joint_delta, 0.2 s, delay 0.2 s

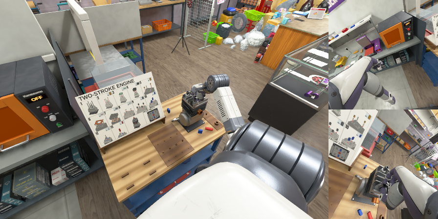R joints -4 32 40 98 35 -77 -7, 419 -605 242, 0 0 -100, 92 -38 0, 1, tips 16 35 106, 18 58 108, 7 43 66, -10 41 59, -21 40 54. L joints -13 67 52 118 84 -95 16, 394 466 515, 0 -17 -99, -100 -1 0, 96, tips 15 12 123, 21 -106 124, 4 -106 125, -13 -107 122, -28 -104 102. Torso joints 907. Base. Head -44 47. Camera 106 -56 818, 49 -48 -73, -70 -72 0

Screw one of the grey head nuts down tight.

R626380445536048364927499t507530475i507471475m500501497r500501498l500500497 L500502498499500502501500 B500500500
